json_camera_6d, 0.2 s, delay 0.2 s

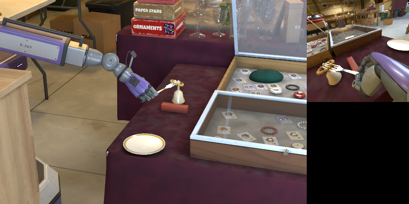R 11 -31 2089, 62 46 63, 47 43 -77, 0, tips 17 38 103, 19 58 104, 6 33 85, -9 30 81, -17 30 69. Camera 881, -1 -91 -41
{"arm": {"position": [0.011, -0.031, 2.089], "rotation": [0.632, -0.773, -0.051, 0.467, 0.432, -0.772], "gripper": 0.000, "thumb": [0.017, 0.038, 0.103], "index": [0.019, 0.058, 0.104], "middle": [0.006, 0.033, 0.085], "ring": [-0.009, 0.030, 0.081], "little": [-0.017, 0.030, 0.069]}}

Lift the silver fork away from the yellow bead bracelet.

{"arm": {"position": [0.006, -0.011, 2.095], "rotation": [0.649, -0.760, -0.033, 0.465, 0.431, -0.773], "gripper": 0.000, "thumb": [0.018, 0.041, 0.101], "index": [0.020, 0.054, 0.101], "middle": [0.006, 0.033, 0.086], "ring": [-0.009, 0.030, 0.082], "little": [-0.017, 0.030, 0.070]}}
